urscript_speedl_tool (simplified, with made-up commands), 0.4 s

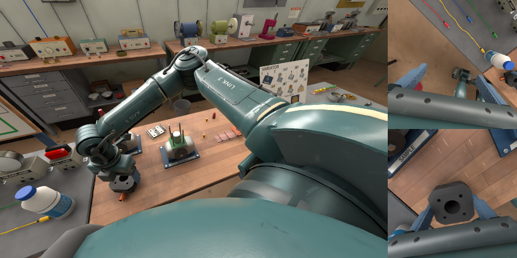R -242 449 203, 0 100 0, 100 0 -4, 81. L -532 238 -57, 1 100 0, 61 0 79, 110. Base. Head -40 45. Camera 497, 0 71 71, 100 0 0

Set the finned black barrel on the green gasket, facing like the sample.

right: speedl(in_tool([0.063, 0.049, -0.103, 0.01, 0.00, -0.21]), a=5)
right: rq_move(86)
left: speedl(in_tool([0.000, 0.000, 0.000, 0.00, 0.00, 0.00]), a=5)
left: rq_move(0)
set_base([0.000, 0.000, 0.000])
set_head([0.00, 0.00])
